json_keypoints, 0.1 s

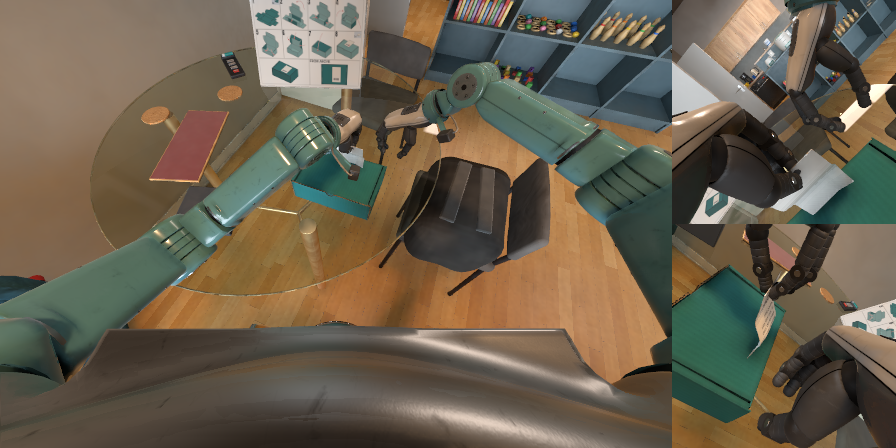R 595 -149 132, 0 0 -100, 53 85 0, 30, tips 15 24 124, 21 69 125, 4 69 125. L 569 -34 172, 33 -12 -93, -83 44 -35, 0, tips 15 -41 123, 21 -52 124, 5 -51 125. Base. Head 0 62. Camera 144 0 564, 47 0 -88, 0 -100 0
{"right": {"points": [594.9, -149.3, 251.9, 581.7, -170.4, 131.9, 608.0, -127.9, 132.0], "thumb": [14.9, 24.2, 124.0], "index": [21.2, 69.2, 125.2], "middle": [4.2, 69.0, 124.8]}, "left": {"points": [528.9, -19.3, 283.8, 560.7, -29.3, 168.1, 577.3, -38.1, 175.1], "thumb": [15.3, -40.8, 123.2], "index": [21.1, -51.9, 124.2], "middle": [4.7, -50.7, 124.8]}, "base": [0.0, 0.0, 0.000], "head": [-0.001, 1.080]}

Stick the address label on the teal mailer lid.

{"right": {"points": [594.9, -149.1, 252.0, 581.6, -170.4, 132.0, 608.1, -127.6, 132.0], "thumb": [14.6, 23.5, 124.4], "index": [21.1, 68.8, 125.5], "middle": [4.2, 68.9, 124.8]}, "left": {"points": [501.8, -8.1, 265.4, 544.5, -23.1, 153.7, 560.5, -31.6, 162.8], "thumb": [16.8, -54.2, 118.0], "index": [20.0, -44.7, 121.1], "middle": [4.8, -44.6, 121.6]}, "base": [0.1, 0.1, 0.000]}
